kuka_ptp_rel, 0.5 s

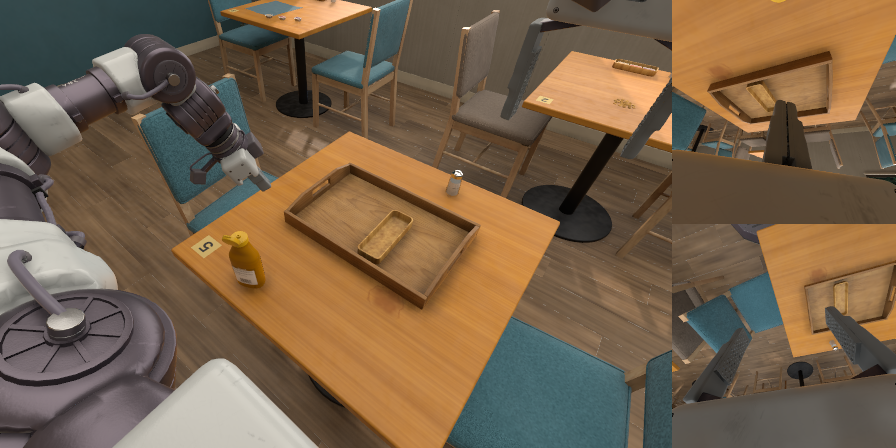R joints 151 -17 -146 65 -19 81 -162, 508 77 1304, 0 0 -100, 0 100 0, 104. L joints 68 88 -62 97 -71 4 68, 460 526 1010, 39 -14 -91, 51 85 9, 0. Torso joints 768. Camera 117 56 1481, 54 44 -72, 64 -77 0

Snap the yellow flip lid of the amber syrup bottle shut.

R: PTP_REL {A1 -0.22, A2 -0.06, A3 -0.14, A4 -0.22, A5 0.05, A6 0.06, A7 -0.06}
L: PTP_REL {A1 1.63, A2 17.20, A3 -12.19, A4 12.88, A5 9.20, A6 6.67, A7 -12.98}
